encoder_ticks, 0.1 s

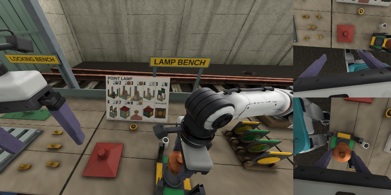R joints 86 44 -78 141 95 -98 20, 271 -144 156, 0 0 -100, 97 -23 0, 71. L joints 123 53 -86 123 124 -103 76, 310 199 316, 0 0 -100, 0 -100 0, 128. Torso joints 378. Base. Head -9 37. Camera 156 -13 541, 79 -12 -61, -15 -99 0
3025,2546,1164,3648,3134,931,2275,71,3443,2645,1075,3449,3458,871,2907,128,378,0,0,2048,1950,2472

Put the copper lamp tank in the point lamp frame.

2953,2558,1102,3654,3012,965,2259,60,3443,2645,1075,3449,3458,871,2907,128,378,0,0,2048,1949,2472
